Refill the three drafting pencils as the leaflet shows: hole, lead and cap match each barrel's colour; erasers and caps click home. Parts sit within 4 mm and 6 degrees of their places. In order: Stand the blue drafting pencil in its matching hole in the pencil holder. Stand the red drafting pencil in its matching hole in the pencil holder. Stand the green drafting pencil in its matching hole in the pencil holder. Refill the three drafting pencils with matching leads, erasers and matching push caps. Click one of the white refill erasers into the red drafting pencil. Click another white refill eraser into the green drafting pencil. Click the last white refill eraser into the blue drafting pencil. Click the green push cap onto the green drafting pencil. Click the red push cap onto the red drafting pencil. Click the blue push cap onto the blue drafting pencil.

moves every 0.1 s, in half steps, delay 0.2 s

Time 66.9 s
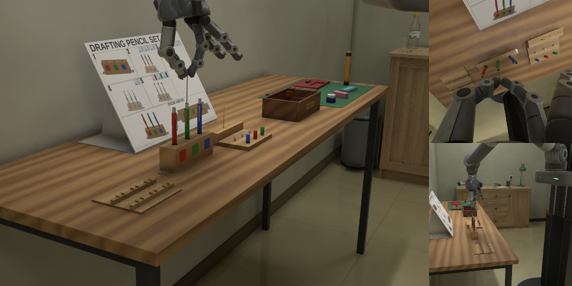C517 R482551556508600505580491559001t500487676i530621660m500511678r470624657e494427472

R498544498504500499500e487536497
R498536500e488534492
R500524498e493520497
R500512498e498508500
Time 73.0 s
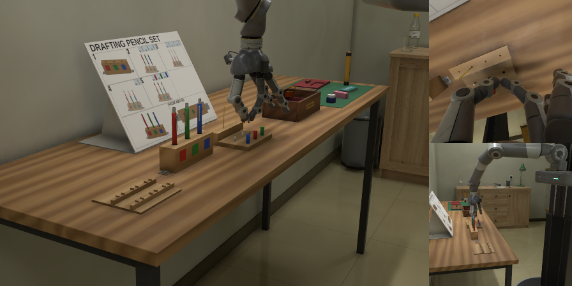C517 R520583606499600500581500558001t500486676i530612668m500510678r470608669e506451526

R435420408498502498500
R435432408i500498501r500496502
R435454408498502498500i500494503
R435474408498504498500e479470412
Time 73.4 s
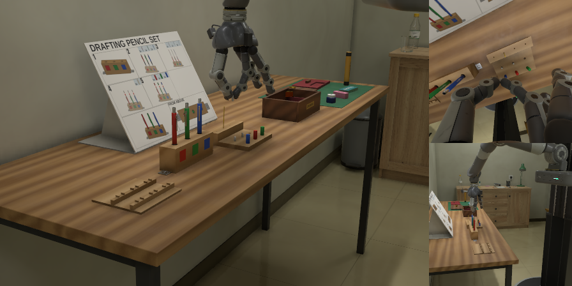C517 R506564587499600501582500557001t500486676i530610668m500510678r470601673e499434505

R435490408i500495503e482480416
R435498408498502500500i500495502e485486421
R435500408
R436500410500502500500
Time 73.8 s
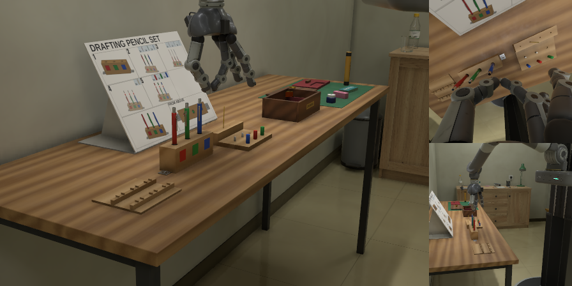C517 R490559564500600500584500555001t500486676i530602673m500510678r470600674e494428486

R444500420
R455500434498502500500
R471500459
R486500481
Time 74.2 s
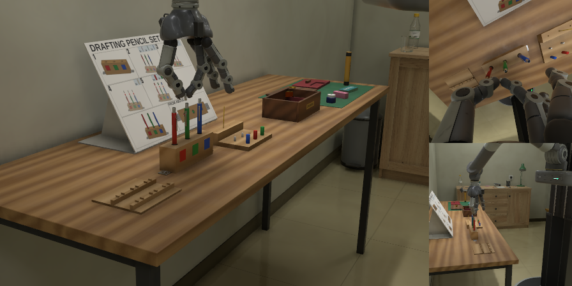C517 R479559548500600501584500554001t500486676i530599674m500510678r470600674e494426472

R494500493
hold
hold
hold
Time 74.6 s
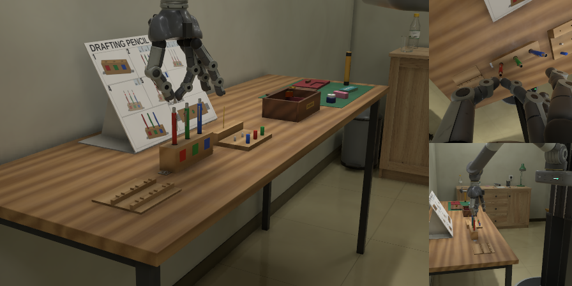C517 R476559543500600500585500553001t500486676i530599673m500510678r470600674e494426470

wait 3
R500502502
R499504504499500504500
R499506504497500507500
R499506506497500507500
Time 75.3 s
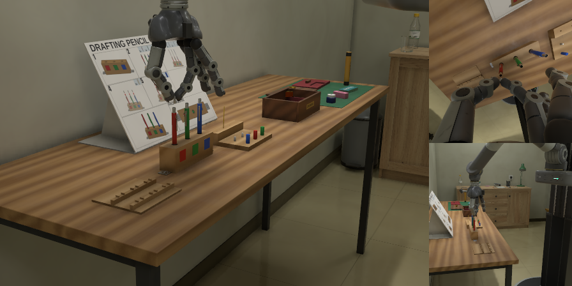C517 R475559544498600499585502553001t500486676i530599673m500510678r470600674e494426471

R499506504
R500506500
R500508500
R500508500
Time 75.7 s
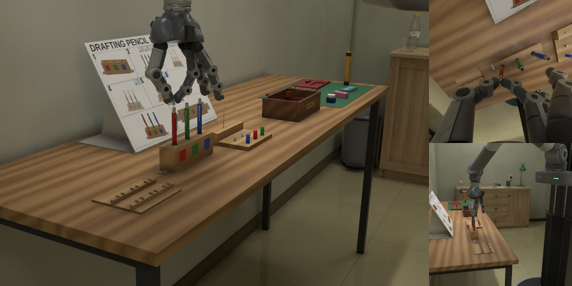C517 R475561544495600498584505553001t500486676i530599673m500510678r470600674e494426474

R500506500
R500504500
hold
hold
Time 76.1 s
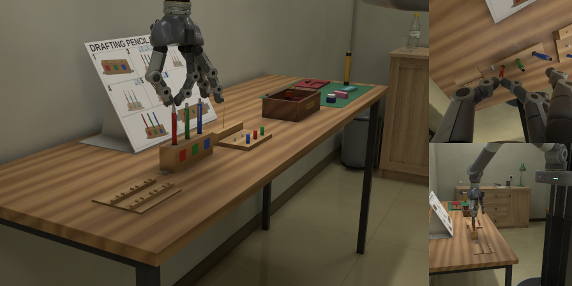C517 R475562544495600498584505553001t500486676i530599673m500510678r470600674e493427474

hold
R500502500t500507497m500492497r500499500
R500504500i500498501m500491497r500497501
R500508500i500497502r500496502
R500512502i500496502
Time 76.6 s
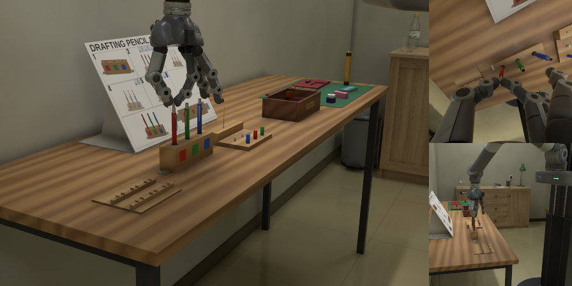C517 R475563544495600498584505553000t500486675i530599673m500510678r470599674e493427474

R502510502t500507497i500497502m500491496r500497501
R502508500
R500506498
R500504498
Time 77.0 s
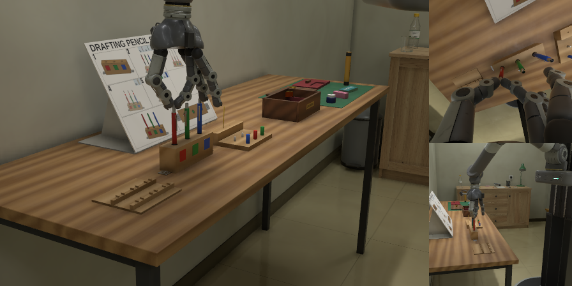C517 R475564545495600498584505553000t500487675i530596676m500510678r470595676e493428475

R500498498
R502492498
R500492498
R500492500
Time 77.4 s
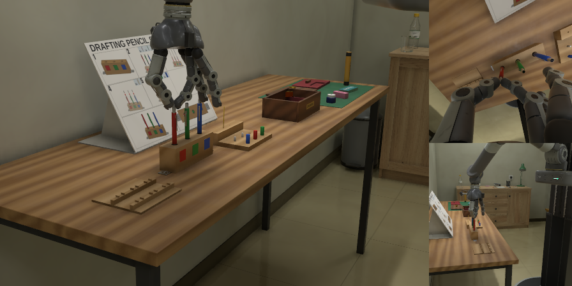C517 R475563544495600498584505553000t500487675i530595676m500510678r470594676e493427474

hold
hold
hold
R500506500t500503499m500495498
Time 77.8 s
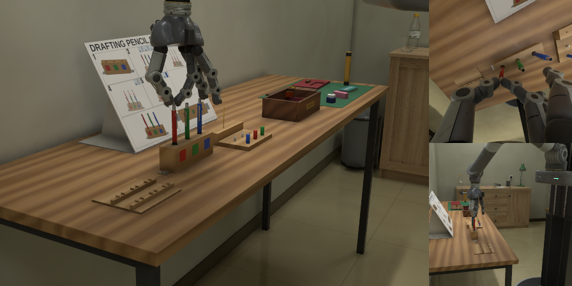C517 R475562544495600498584505553000t500487675i530595676m500510678r470595676e494427474

R500510500t500500499m500499500
Rt500498500m500501500
Rt500497500m500503500
R500490500t500497500m500504500
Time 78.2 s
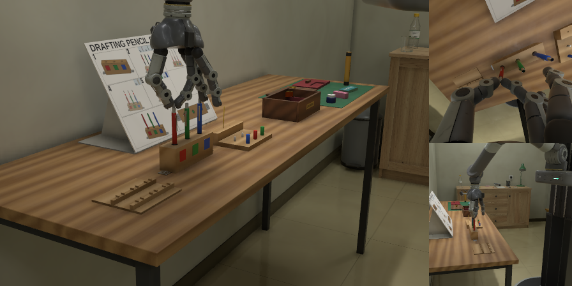C517 R475564545495600498584505553002t500485675i530595676m500511678r470595676e493427475

R503478503i500502499m500504500r500502499
R514454517i500514492r500513493
R526434533t500499500i500519489m500502500r500517491
R543440556500498498500i500520488r500521488
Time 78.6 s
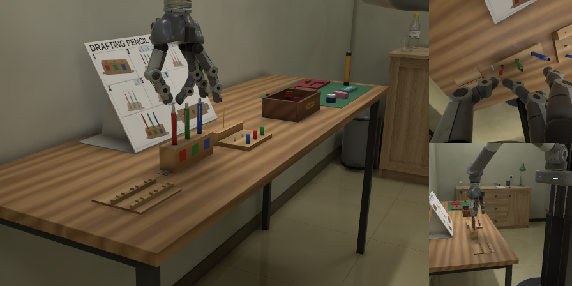C517 R477556547495600499584505553010t500483675i530603672m500515678r470602672e495424475

R557464576502496498500t500499501i500516489r500513491
R564504589502496498500i500510492r500512491e502520565
R564538590500498498500i500505495e494544579
R566564590499498496500i500504496
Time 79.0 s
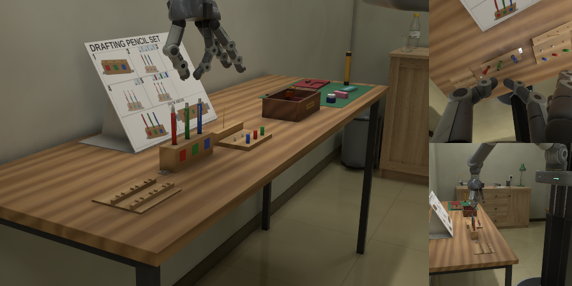C517 R488551562496600499583503555011t500482676i530621660m500516678r470619662e497421484

R567580592502496498500i500503497r500502498
R569588592i500503497
R568586590504498499500
R566586586503498497500i500503497
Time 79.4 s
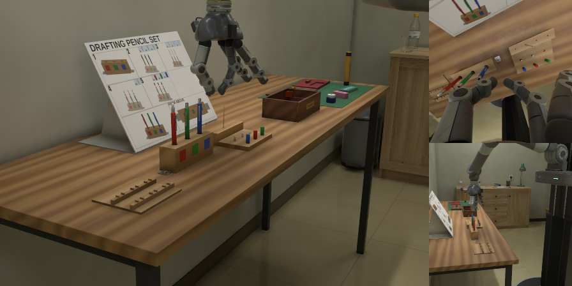C517 R505570585499600499582502557012t500482676i530619662m500516678r470624657e498436506

R560584579502498498500i500503497
R546578560502498500500i500503497
R529564539i500503497
R512540518i500504496
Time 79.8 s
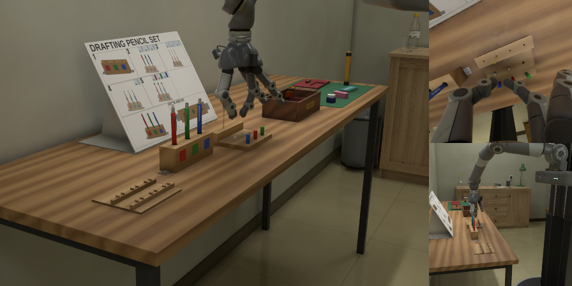C517 R517588600500600498581501559012t500482676i530616664m500516678r470625657e504454524

R501518504
R498506500i500506495
hold
hold
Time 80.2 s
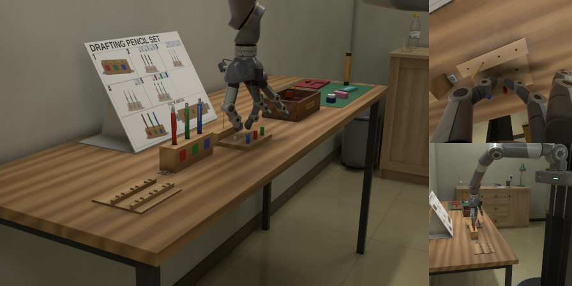C517 R518591602500600500581500559012t500482676i530616665m500516678r470625657e506459527

Ri500505496
Ri500505496
Ri500505496
Ri500504496
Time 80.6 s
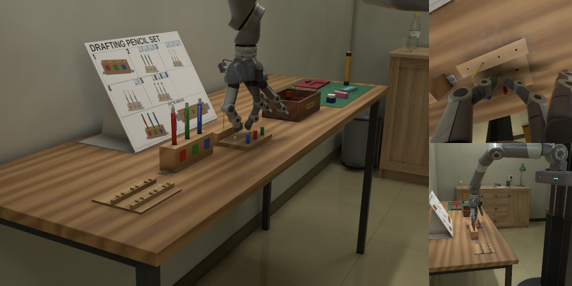C517 R518591602500600500581500559012t500482676i530620661m500516678r470625657e506459527

hold
hold
R500502500
R500506500
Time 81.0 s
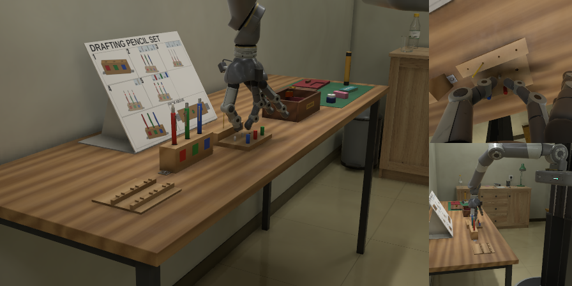C517 R518591602500600500581500559012t500482676i530624657m500516678r470625657e506459527

R500512500
R500516498
R500516498
R500514500
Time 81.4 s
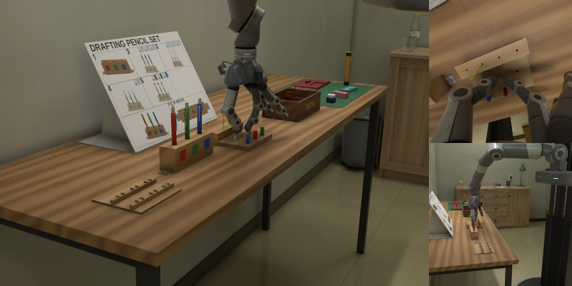C517 R518594601500600500581500559012t500482676i530624657m500516678r470625657e506461527

R500510502
R500506500
hold
Rt500499500
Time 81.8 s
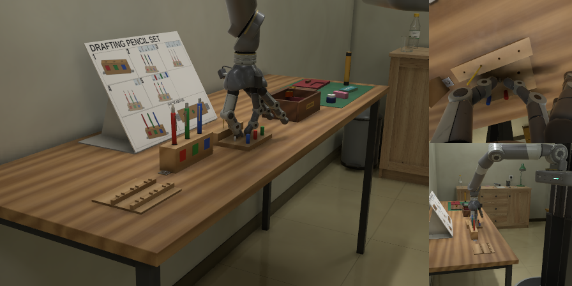C517 R518596602500600500581500559011t500482676i530624657m500516678r470625657e506462528

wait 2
R500502500t500505500m500495500
hold
Rm500495500
Rt500505500m500495500
Rt500502500m500499500
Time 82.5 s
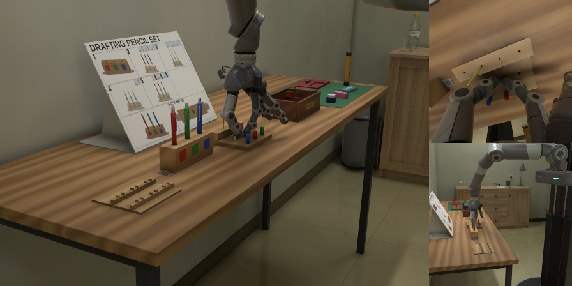C517 R517596602500600500581500559003t500485676i530624657m500512678r470625657e506462528

Rt500502499i500499501m500495498r500498502
Rt500504498i500494505m500492496r500493506
Ri500493506r500493506
Rt500505498i500492506r500492506
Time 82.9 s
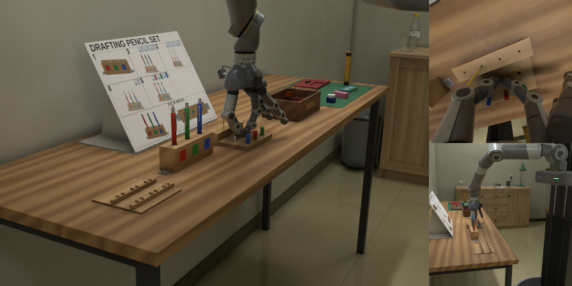C517 R518596602500600500581500559001t500486676i530623658m500511678r470623659e506462528

Ri500492506r500492506
Ri500492506m500493498r500492506
Ri500492505r500492505
R502498502t500505498i500492505r500492505
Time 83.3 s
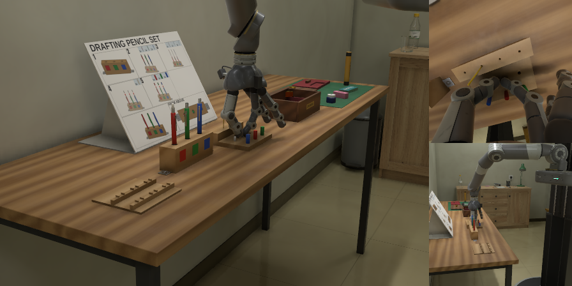C517 R517596602500600500581500559001t500486676i530613666m500510678r470613667e506462528

R502494502i500492505r500493504
R500478498i500493504r500493504
R494456491
R483436477
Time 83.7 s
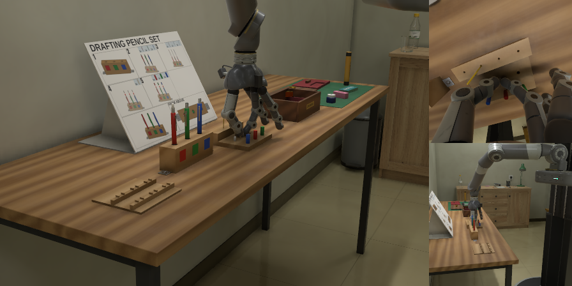C517 R518594602500600500581500559001t500486676i530603672m500510678r470604672e506461527

R466424456
R449416435
R438414419
R434416410
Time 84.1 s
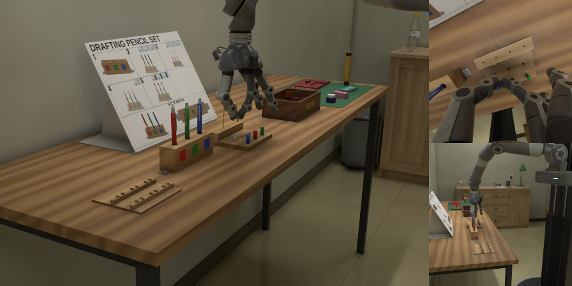C517 R511578593499600500581500559001t500486676i530601673m500510678r470601673e501446516

R431418408e478432398
R432432410e483446399
R431452408
R437476415
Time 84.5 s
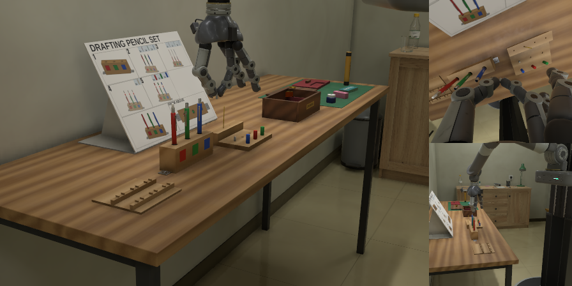C517 R496560573499600501581500559001t500486676i530601673m500510678r470601674e495431494

R444496428
R458508448
R477512470500498500500
R491510488
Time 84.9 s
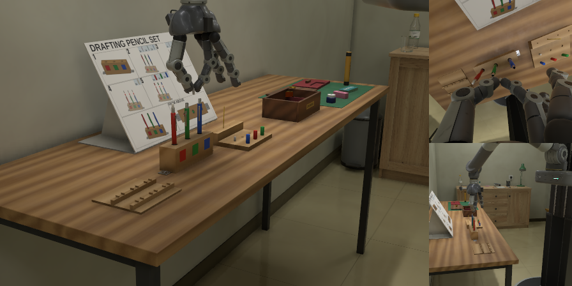C517 R483558556500600500581500559001t500486676i530601673m500510678r470601674e494427480

hold
hold
hold
hold
hold
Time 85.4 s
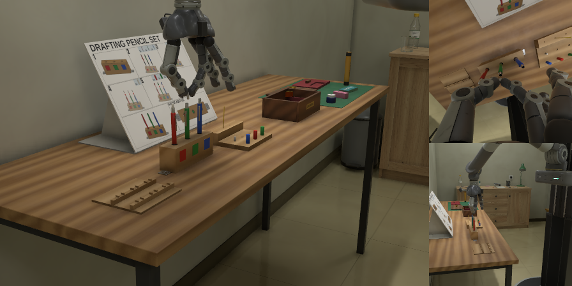C517 R483559555500600500581500559001t500486676i530601673m500510678r470601674e494428479

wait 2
R498502500
R497504503
R497506503
R497506503
R498506502
R500506502
